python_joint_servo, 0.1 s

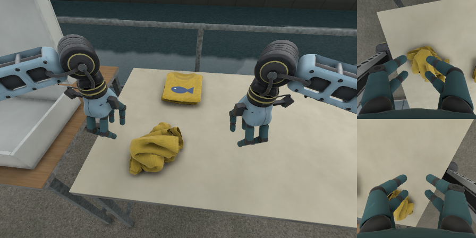R joints 94 46 -87 111 -86 95 49, 432 -147 199, 0 0 -100, -96 -29 0, 36, tips 19 -26 131, 19 26 131, -19 26 131, -19 -26 131. L joints 100 62 -94 117 -84 92 45, 421 234 198, 0 0 -100, 99 -16 0, 37, tips 18 27 131, 19 -27 131, -19 -26 131, -19 26 131. Torso joints 692. Base. Head 6 49. Camera 132 8 589, 65 7 -75, 10 -100 0
right.servo_j([1.635, 0.794, -1.518, 1.945, -1.493, 1.650, 0.861])
right.gripper.move(0.036)
right.move_thumb(0.019, -0.026, 0.131)
right.move_index(0.019, 0.026, 0.131)
right.move_middle(-0.019, 0.026, 0.131)
right.move_ring(-0.019, -0.026, 0.131)
left.servo_j([1.743, 1.090, -1.637, 2.046, -1.461, 1.610, 0.792])
left.gripper.move(0.037)
left.move_thumb(0.018, 0.027, 0.131)
left.move_index(0.019, -0.027, 0.131)
left.move_middle(-0.019, -0.026, 0.131)
left.move_ring(-0.019, 0.026, 0.131)
torso.move(0.692)
base.move(0.000, 0.000, 0.000)
head.move(0.099, 0.850)

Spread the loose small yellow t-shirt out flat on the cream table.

right.move_ring(-0.019, -0.026, 0.132)
left.servo_j([1.722, 1.099, -1.638, 2.081, -1.477, 1.595, 0.634])
left.move_index(0.019, -0.026, 0.131)
left.move_middle(-0.019, -0.027, 0.131)
